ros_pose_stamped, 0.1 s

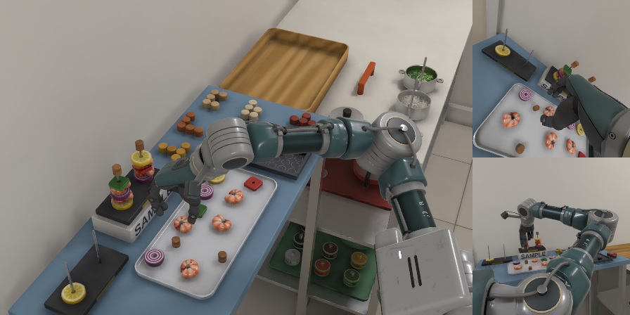R 580 -124 105, 1 0 -100, 99 16 1, 48, tips 15 15 125, 24 78 126, 7 78 125, -9 41 66, -21 39 59. Base. Camera 27 513 957, 42 -64 -65, -83 -55 0
pose: {position: {x: 0.5802, y: -0.1235, z: 0.1049}, orientation: {x: 0.650, y: 0.760, z: 0.004, w: 0.003}}
gripper: {position: 0.0484}
thumb: {thumb_x: 0.0150, thumb_y: 0.0149, thumb_z: 0.1245}
index: {index_x: 0.0236, index_y: 0.0782, index_z: 0.1256}
middle: {middle_x: 0.0066, middle_y: 0.0784, middle_z: 0.1251}
ring: {ring_x: -0.0095, ring_y: 0.0406, ring_z: 0.0658}
little: {little_x: -0.0212, little_y: 0.0392, little_z: 0.0594}
base: {forward: 0.0000, left: 0.0000, turn_left: 0.000}

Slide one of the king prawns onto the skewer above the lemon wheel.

pose: {position: {x: 0.5601, y: -0.1722, z: 0.0876}, orientation: {x: 0.650, y: 0.760, z: 0.002, w: 0.002}}
gripper: {position: 0.0490}
thumb: {thumb_x: 0.0151, thumb_y: 0.0143, thumb_z: 0.1245}
index: {index_x: 0.0236, index_y: 0.0784, index_z: 0.1256}
middle: {middle_x: 0.0065, middle_y: 0.0784, middle_z: 0.1251}
ring: {ring_x: -0.0095, ring_y: 0.0405, ring_z: 0.0653}
little: {little_x: -0.0211, little_y: 0.0397, little_z: 0.0589}
